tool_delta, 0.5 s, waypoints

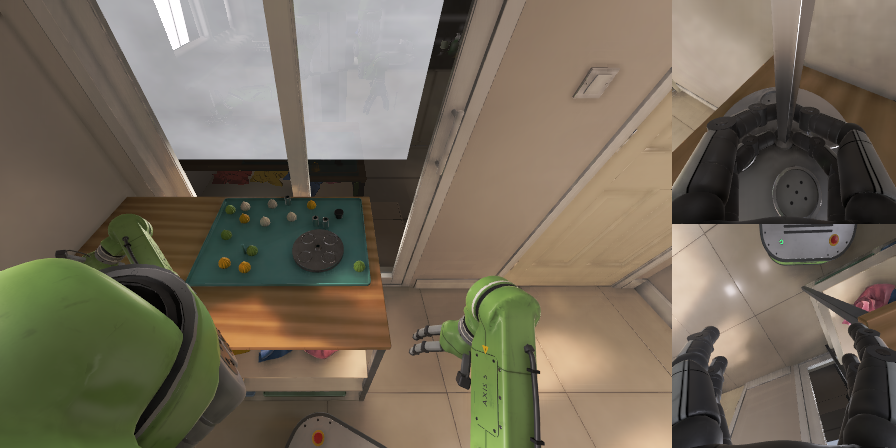R 254 614 174, 0 100 0, -91 0 42, 126, tips 18 -74 147, 18 74 147, -18 74 147, -18 -74 147. L -715 619 337, -72 56 -41, -50 0 87, 0, tips 18 7 142, 18 -4 141, -18 -16 145, -18 17 145. Base. Head 25 46. Camera 674, 0 72 70, 100 0 0

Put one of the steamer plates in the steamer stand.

R500500500500500500500 L501500499500500500531t500516505i500481506m500492501r500508501 B500500500 E499500
